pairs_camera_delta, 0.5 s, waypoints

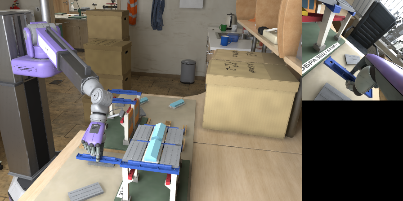R -201 219 1013, -1 91 41, -17 40 -90, 3, tips 15 30 122, 16 64 122, 7 33 70, -8 28 64, -17 31 57. Base. Camera 673, 2 -92 -38

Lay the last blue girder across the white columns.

position x=+21 y=-170 z=+87 rotation rx=+0.0 ry=+0.0 rz=+0.1 grip=-3 thumb thumb_x=+2 thumb_y=+18 thumb_z=-6 index index_x=+2 index_y=-16 index_z=-4 middle middle_x=+0 middle_y=+0 middle_z=-1 ring ring_x=+0 ring_y=+0 ring_z=-1 little little_x=+1 little_y=+0 little_z=+1 | base forward=+0 left=+0 turn_left=+0.0
